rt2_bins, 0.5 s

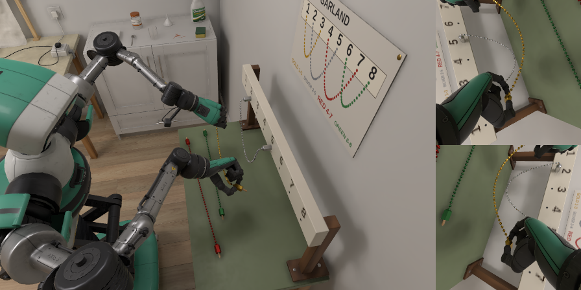R 600 -110 171, 59 -53 -61, 59 80 -12, 5, tips 18 33 106, 18 60 108, 6 45 63, -10 43 56, -22 41 51. L 605 211 170, 59 52 -61, -58 81 13, 4, tips 17 -33 106, 21 -59 108, 6 -45 63, -10 -43 56, -22 -42 51. Base. Camera 473 -562 869, 10 67 -73, 99 -17 -2

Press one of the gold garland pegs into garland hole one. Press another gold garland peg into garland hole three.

0 136 209 159 129 129 184 255 129 135 124 129 122 124 128 128 128 128 128 128 128 128 128 134 168 158 128 130 75 255 128 126 127 128 129 127 128 128 128 128 128 128 128 128 128 128 128 128
